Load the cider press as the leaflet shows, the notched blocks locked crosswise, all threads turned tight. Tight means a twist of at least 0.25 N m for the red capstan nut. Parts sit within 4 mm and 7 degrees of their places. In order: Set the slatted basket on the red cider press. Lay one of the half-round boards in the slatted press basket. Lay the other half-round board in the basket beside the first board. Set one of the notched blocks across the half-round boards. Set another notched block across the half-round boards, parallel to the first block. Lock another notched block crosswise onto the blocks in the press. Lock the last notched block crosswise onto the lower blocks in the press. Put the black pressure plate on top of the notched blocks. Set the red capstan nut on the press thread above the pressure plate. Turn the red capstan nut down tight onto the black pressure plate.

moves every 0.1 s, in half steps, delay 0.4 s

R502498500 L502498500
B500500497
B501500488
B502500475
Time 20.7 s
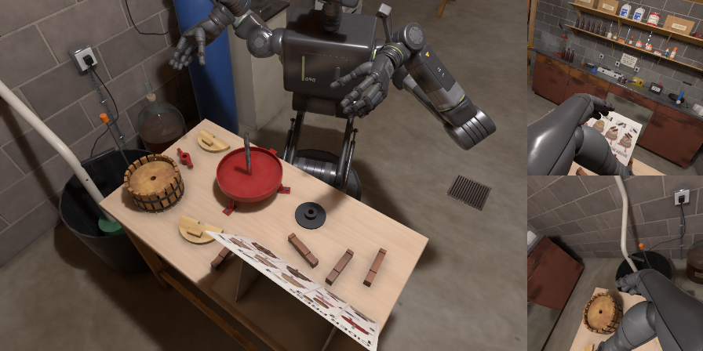C551 R442640469475551418416531545096t515488623i521606624m504606625r487607622l472604602e441612564 L543627410414546480492527596096t515512623i521394624m504394625r487393622l472396602e636664420

B503500462
B504501452
B505501442
L500500500 B505500434
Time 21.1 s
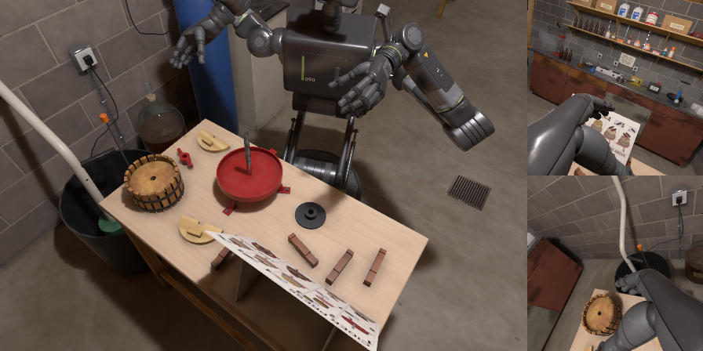C551 R441639471473551418417531547096t515488623i521606624m504606625r487607622l472604602e442612566 L540626410413546482495527596096t515512623i521394624m504394625r487393622l472396602e634664419

B506500429
B506501425
B506501424
B506500422
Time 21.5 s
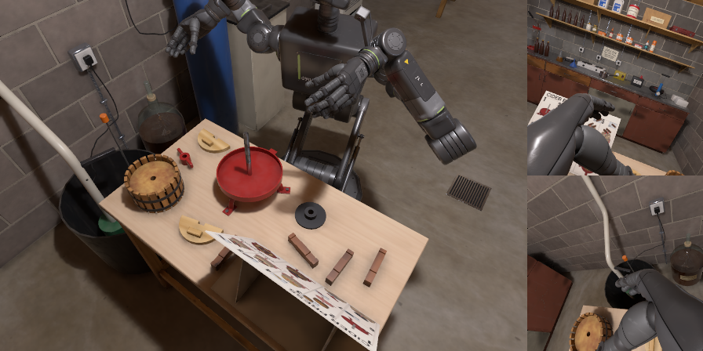C551 R433639487461551424425531559096t515488623i521606624m504606625r487607622l472604602e448612579 L522626412411546496510526596096t515512623i521394624m504394625r487393622l472396602e619664407

B506500425
B506500431
B505501437
B505501445
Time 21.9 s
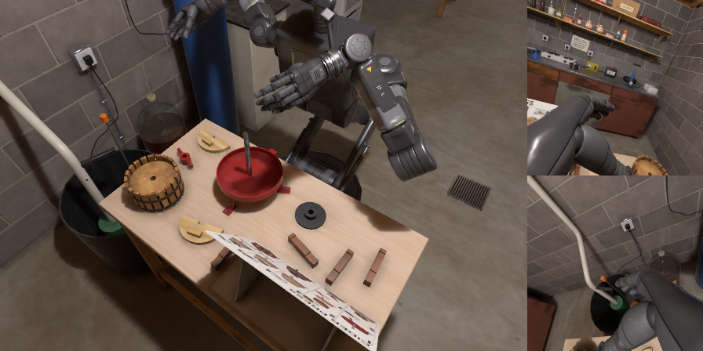C551 R427640512445551434441531574096t515488623i521606624m504606625r487607622l472604602e462612599 L497627419413546516531526591096t515512623i521394624m504394625r487393622l472396602e591664393

B504500455
B503500467
B501500478
B500500490
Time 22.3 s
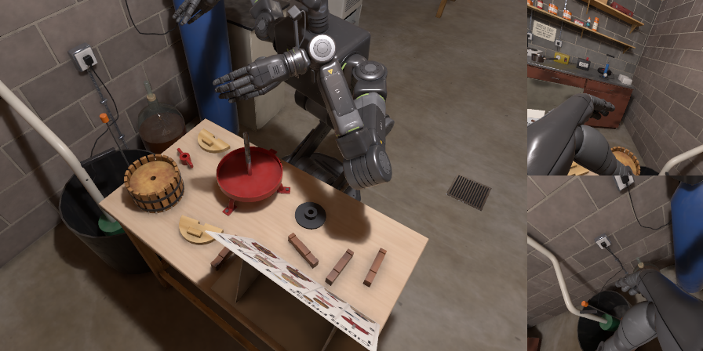C551 R427640536433551447457531585096t515488623i521606624m504606625r487607622l472604602e479612614 L476627431418546533549526583096t515512623i521394624m504394625r487393622l472396602e561664386

R502498500
hold
hold
hold
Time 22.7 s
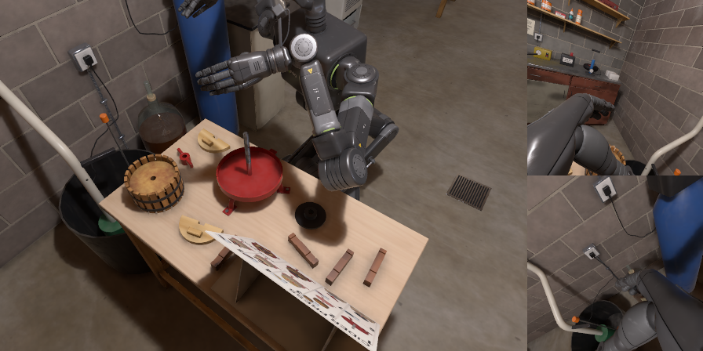C551 R428640546428551453465531588096t515488623i521606624m504606625r487607622l472604602e489612620 L468627437421546541556526578096t515512623i521394624m504394625r487393622l472396602e546664385

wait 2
Lr500501500
Li501500500m501500500r500518501l500505503
Li502500500r501547490l503533506
Li502500500m502500500r502562461l507560489
Lr502543450l507557460
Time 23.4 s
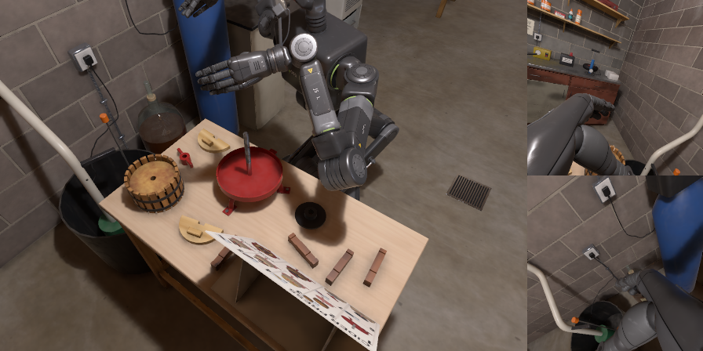C551 R428640547428551453465531588096t515488623i521606624m504606625r487607622l472604602e489612620 L468627437421546541556527578096t515512623i521394624m504394625r487393622l472396602e546664385

Lr501517458l502528455
hold
Lr501501494l500499489
Lr501500498l501500496
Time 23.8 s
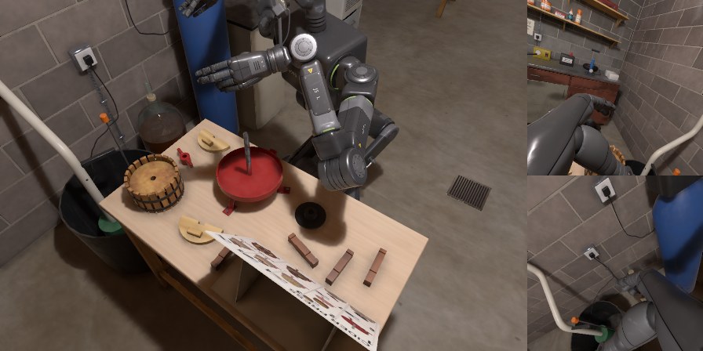C551 R428640547428551453465531588096t515488623i521606624m504606625r487607622l472604602e489612620 L468627437421546541556526578096t515512623i523395624m506394625r489453597l477446601e546664385

Rr500499500
Ri501500500m501500500r500482501l500495503 Lr500500499
Ri502500500r501452490l503467506
Ri502500500m502500500r502438461l507440489
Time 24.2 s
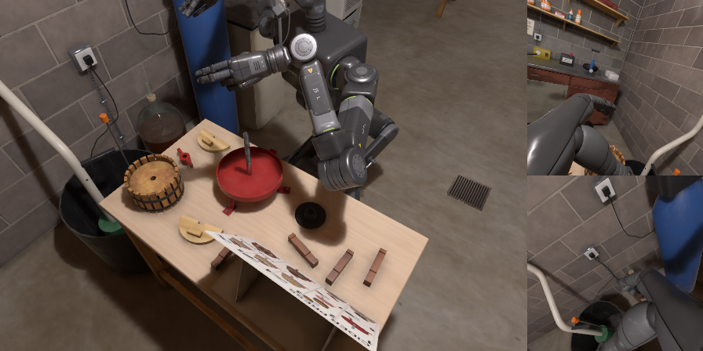C551 R428640547428551453465531588096t515488623i521606624m504606625r487607622l472604602e489612620 L468627437421546541556527578096t515512623i523394624m506394625r490460567l478461561e546664385

Rr502457449l507443460
Rr501483462l502472455
Rr501498481
Rl500503491
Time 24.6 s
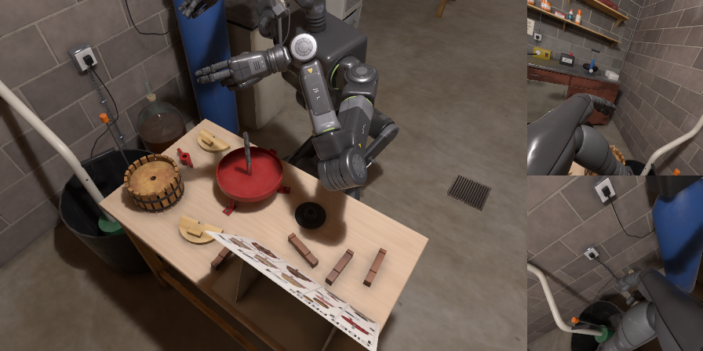C551 R428640547428551453465531588096t515488623i523605624m505606625r488570617l474582609e489612620 L468627437421546541556527578096t515512623i523394624m506394625r490460566l479461560e546664385

Rr500500496l501500496
R502500498l501499497
R502504496498498496500l500500499
R502510490494496492500l500500499
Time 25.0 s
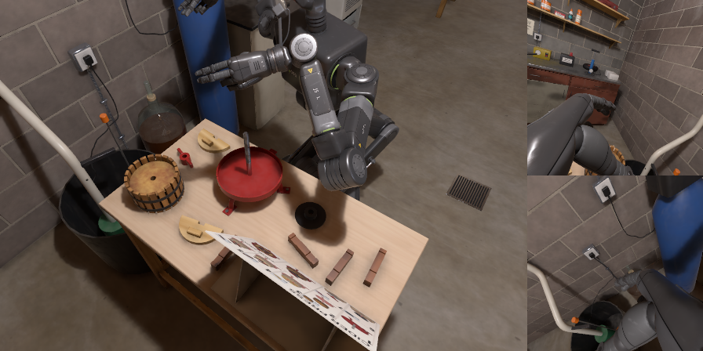C551 R428640547428551453465531588096t515488623i523606624m506606625r490540569l478540563e489612620 L468627437421546541556527578096t515512623i523394624m506394625r490460566l479461560e546664385

R504516484488492486500e492512506
R507522478484490480500e492514506
R511526472481488476500e488518508
R513528464477486471500e482522510
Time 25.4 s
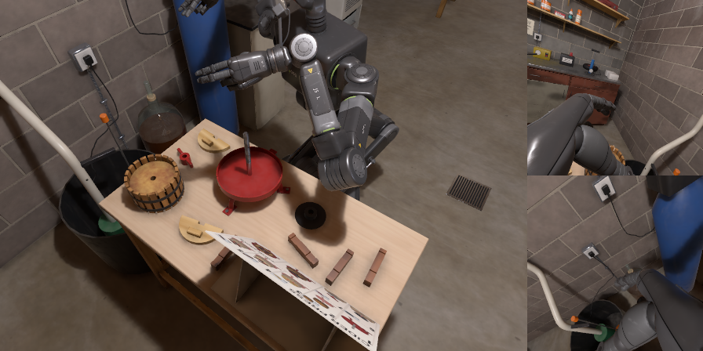C551 R429640546429552452465532588096t515488623i523606624m506606625r490540567l478539560e489612620 L468627437421546541556527578096t515512623i523394624m506394625r490460566l479461560e546664385

R519528456471482467500e478528511
R523526449467480465500e476530511
R529520443461480461500e474534511
R534512437455478457500e470538509
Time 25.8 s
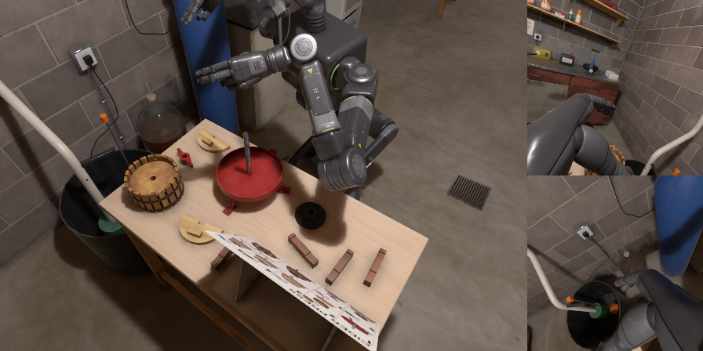C551 R430645541441555441464547580096t515488623i523606624m506606625r490540567l478539560e487615622 L468627437421546541556527578096t515512623i523394624m506394625r490460566l479461560e546664385

R538498431449478455500e468544511
R538484429443478451500e464548509
R538466429437478448500e464552507
R534446431431480446500e460556505
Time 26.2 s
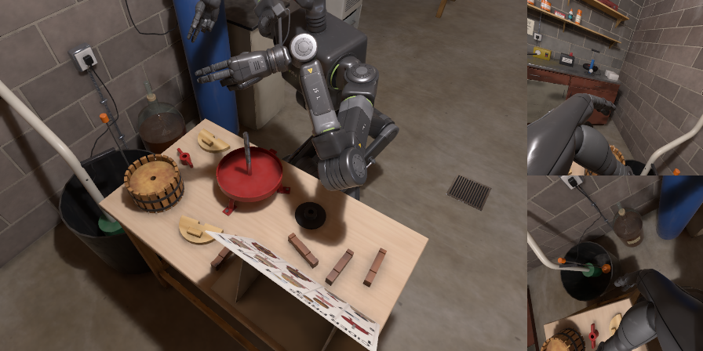C551 R436650529464550421471574561096t515488623i523606624m506606625r490540567l478539560e482620624 L468627437421546541556526578096t515512623i523394624m506394625r490460566l479461560e546664385

R524426437427484444500e458560503
R509410448425488442500e454566499
R489400462423492438500e454568495
R467392475422498434500e454570491
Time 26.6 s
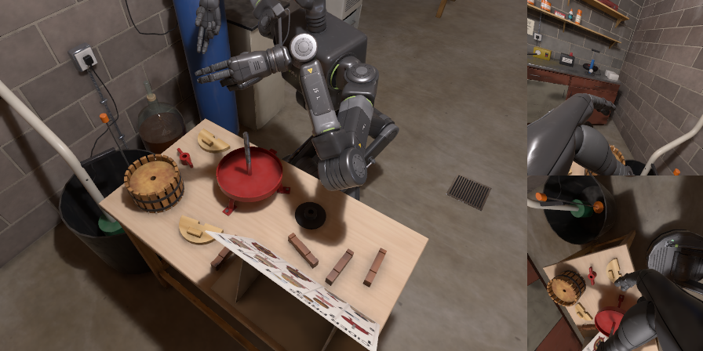C551 R444645514490522403494597522096t515488623i523606624m506606625r490540567l478539560e476629625 L468627437421546541556527578096t515512623i523394624m506394625r490460566l479461560e546664385

R440394489422504430500e456568487
R416404502426508428500e454572481
R388422511430512422500
R366446519436516416500
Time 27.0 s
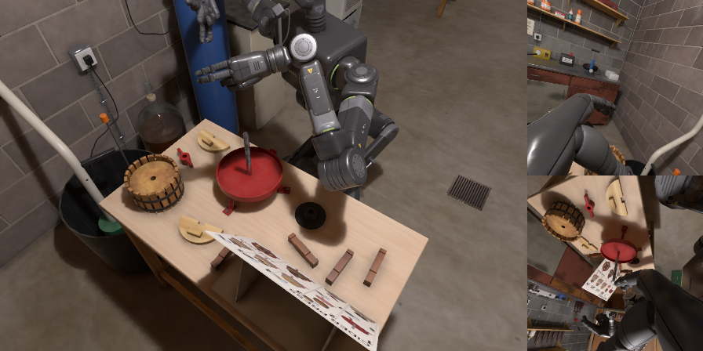C551 R445625505495472404535589472096t515488623i523606624m506606625r490540567l478539560e467641625 L468627437421546541556527578096t515512623i523394624m506394625r490460566l479461560e546664385

R348480518444518411500
R340520512454520405500e459568461
R342558500464516403500e461566457
R350592488474514401500e463564453
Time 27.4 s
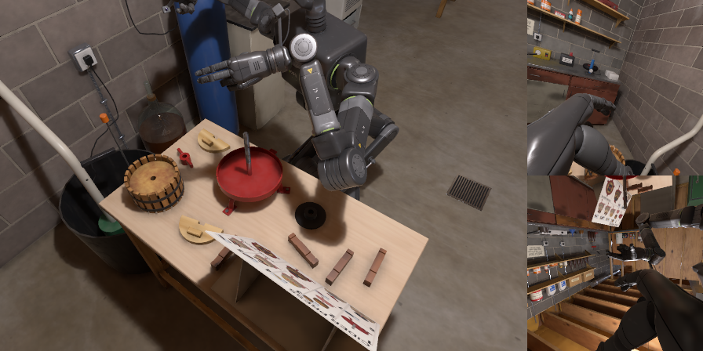C551 R425607507465439429566537435096t515488623i523606624m506606625r490540567l478539560e458655622 L468627437421546541556526578096t515512623i523394624m506394625r490460566l479461560e546664385

R359622477486516404500e461568443
R375636469504522416500e461556439
R399634462524520433500e463542439
R425628456535514441500e462532433
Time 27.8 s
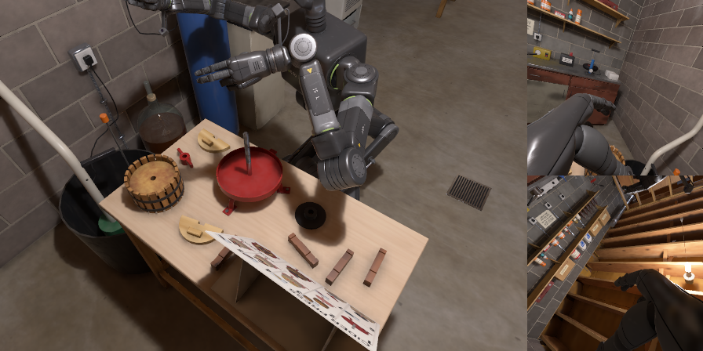C551 R391613510422460452560472425096t515488623i523606624m506606625r490540567l478539560e450668614 L468627437421546541556526578096t515512623i523394624m506394625r490460566l479461560e546664385

R455624443541502447500e462526427
R482620430543490451500e460522419
R504606418541480455500e462516413
R520590408537474459500e462512401
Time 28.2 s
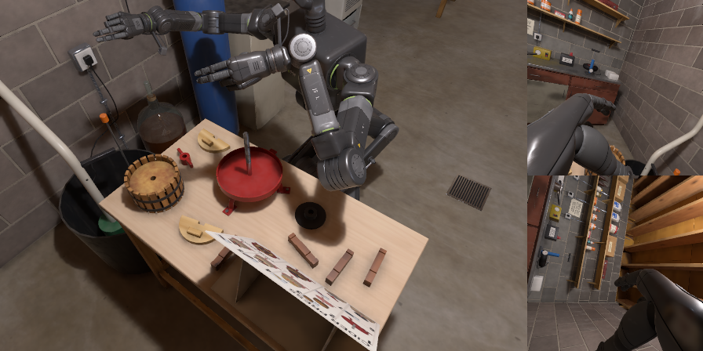C551 R366642504407511464527451417096t515488623i523606624m506606625r490540567l478539560e443679603 L468627437421546541556526578096t515512623i523394624m506394625r490460566l479461560e546664385

R524566405531476463500e467508393
R524548407525480469500e471504389
R528534409521482472500e479498391
R538528411519482474500e486492398
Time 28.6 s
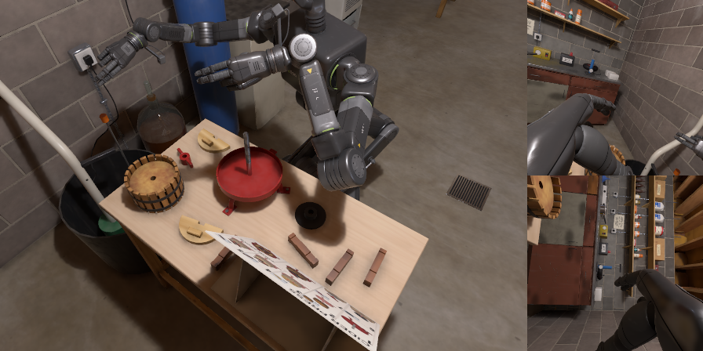C551 R363668489421550466521469407096t515488623i523606624m506606625r490540567l478539560e435683587 L468627437421546541556526578096t515512623i523394624m506394625r490460566l479461560e546664385

R546522415519480476500e492488402
R552518423520480480500e496486408
R556514429520478482500e500482412
R556508435518480484500e504480420
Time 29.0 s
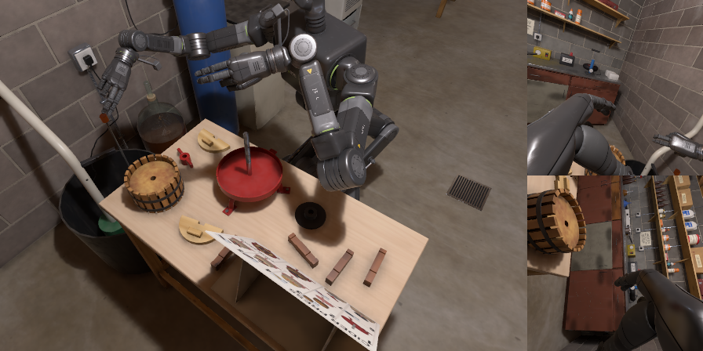C551 R369679470440572466529480407096t515488623i523606624m506606625r490540567l478539560e429684566 L468627437421546541556526579096t515512623i523394624m506394625r490460566l479461560e546664385

R555504443516480486500e506480428
R551502453516482490500e508480436
R543498461514486492500e509480444
R535496469512490494500e509480452
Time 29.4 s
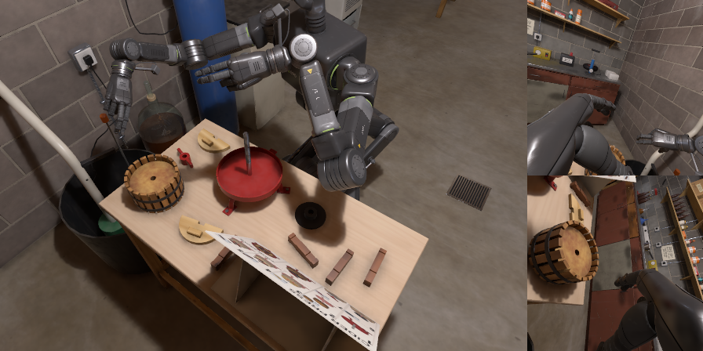C551 R380683454455584469541488409096t515488623i523606624m506606625r490540567l478539560e428681547 L468627437421546541556526579096t515512623i523394624m506394625r490460566l479461560e546664385

R525496477510494498500e509484460
R516492480508498500500e507486468
R512492486506500500500e505488476
R508496494504500500500e502492484
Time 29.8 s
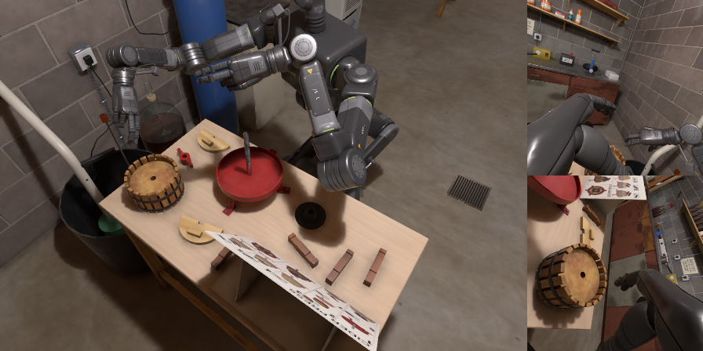C551 R390684445465590474550495414096t515488623i523606624m506606625r490540567l478539560e429677534 L468627437421546541556526579096t515512623i523394624m506394625r490460566l479461560e546664385

R504494498
hold
hold
hold
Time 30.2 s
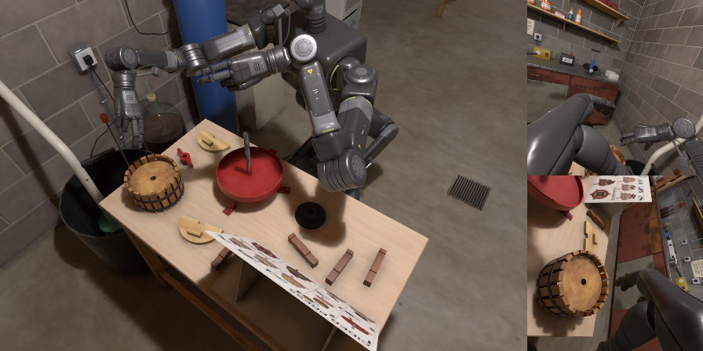C551 R393684441466591478552499415096t515488623i523606624m506606625r490540567l478539560e431675528 L468627437421546541556526579096t515512623i523394624m506394625r490460566l479461560e546664385

R502498502
Ri500498501 Li500502501
R502508502t500506501i500491501m500494500 L496504500494502498500t500494501i500509501m500506500
R502522502t500511501i500486501m500488500 L488514496486506492500t500489501i500514501m500512500
R502542502t500511501i501488500m500488500 L472530487476512483500t500489501i501512500m500512500
R500560502t500512500i501490500m500488500 L458544481465518477500t500488500i501510500m500512500
R500562502t500512500i500489500m500488500 L451554477457524473500t500487500i500511500m500512500
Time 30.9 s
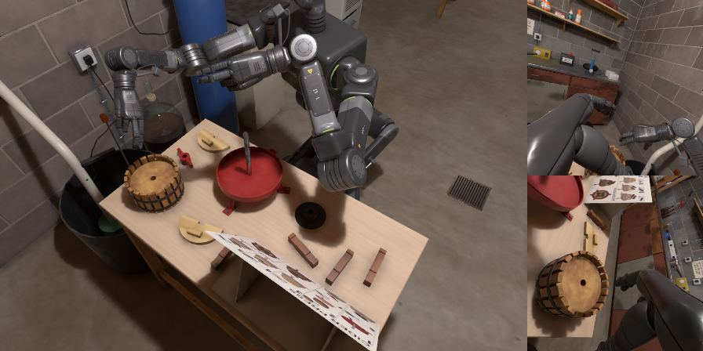C551 R393684441466591478552499415096t515488623i523604625m506606625r490540567l478539560e431674527 L468627437421546541556527578096t515512623i523396625m506394625r490460566l479461560e546664385

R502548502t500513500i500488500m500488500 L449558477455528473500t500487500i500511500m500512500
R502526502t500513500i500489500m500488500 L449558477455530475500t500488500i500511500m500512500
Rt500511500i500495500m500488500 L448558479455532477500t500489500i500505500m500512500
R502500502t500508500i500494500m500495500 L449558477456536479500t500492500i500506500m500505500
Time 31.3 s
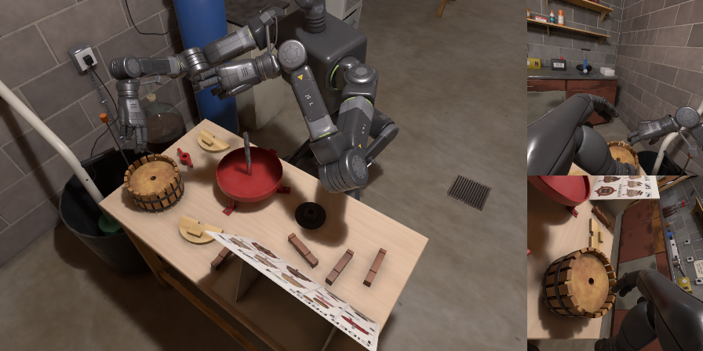C551 R393693441466591479552500415072t515503624i524588626m506591625r490540567l478539560e432679528 L462635433432563537567533567072t515497624i524412626m506410625r490460566l479461560e546665385

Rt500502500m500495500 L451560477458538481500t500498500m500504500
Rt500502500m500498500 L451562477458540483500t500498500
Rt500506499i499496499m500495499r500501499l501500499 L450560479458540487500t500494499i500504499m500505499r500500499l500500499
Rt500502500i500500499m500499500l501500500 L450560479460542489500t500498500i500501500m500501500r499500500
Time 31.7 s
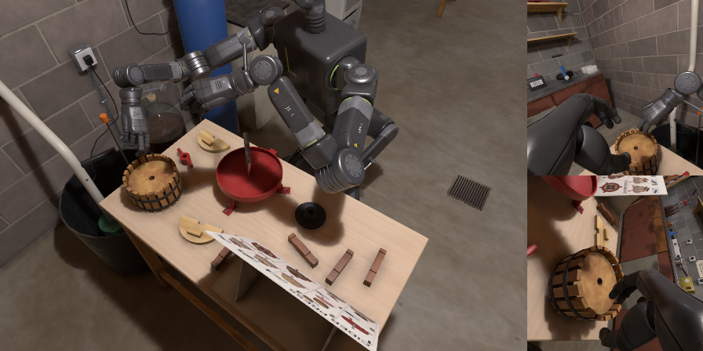C551 R393699441465591479552500415043t515518624i524576626m506575625r490540567l478539560e433683529 L452648428453584527585536539043t515482624i524424626m506425625r490460566l479461560e544665385

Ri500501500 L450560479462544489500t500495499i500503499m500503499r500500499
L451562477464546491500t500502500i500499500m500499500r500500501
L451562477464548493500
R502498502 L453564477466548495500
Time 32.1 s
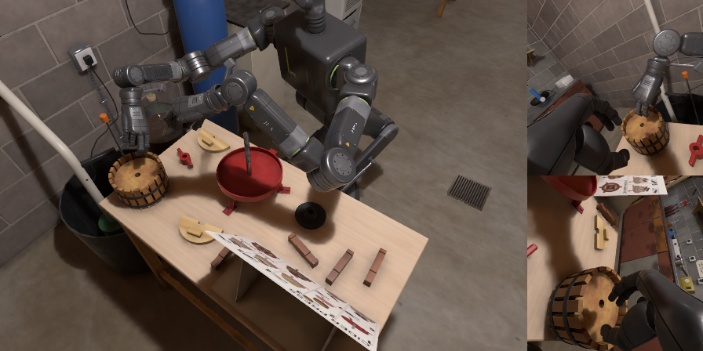C551 R393699441466591479552500415034t515523624i523571625m506571625r490540566l479539559e433683529 L442661422469594512595531503034t515477624i524429625m506429625r490460566l479461560e539666387

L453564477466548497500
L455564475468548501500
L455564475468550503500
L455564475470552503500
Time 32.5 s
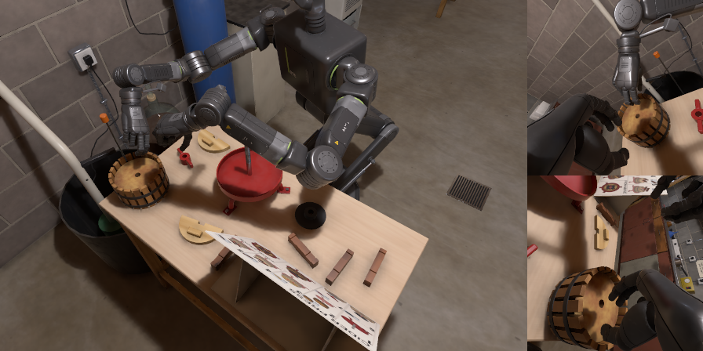C551 R393699441466591479552500415036t515522624i524573625m506572625r490540566l479539560e433683529 L432674417477597497592521466035t515478624i524428625m506428625r490460566l479461559e532668391

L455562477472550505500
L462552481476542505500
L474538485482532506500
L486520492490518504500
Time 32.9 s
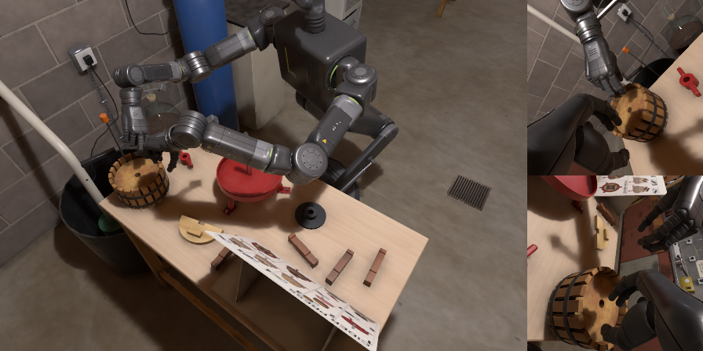C551 R393699441466591479552500415036t515522624i524573625m506572625r490540566l479539560e433683530 L422688411474595485574510434036t515479624i524428625m506428625r490460567l479461559e524670396

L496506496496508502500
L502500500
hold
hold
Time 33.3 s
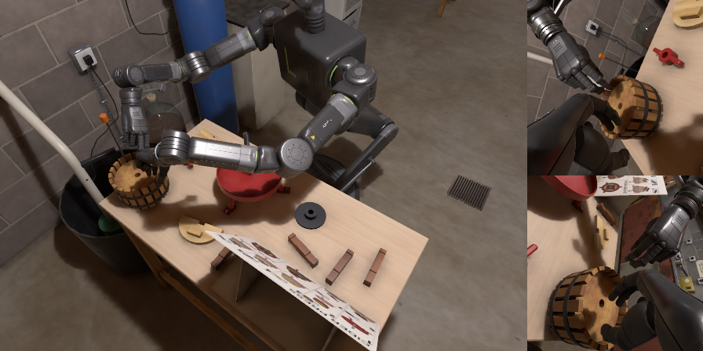C551 R393699441466591478552499415036t515522624i524573625m506572625r490540566l479539560e433684530 L414698407466592479554501416036t515479624i524428625m506428625r490460567l479461559e516671402

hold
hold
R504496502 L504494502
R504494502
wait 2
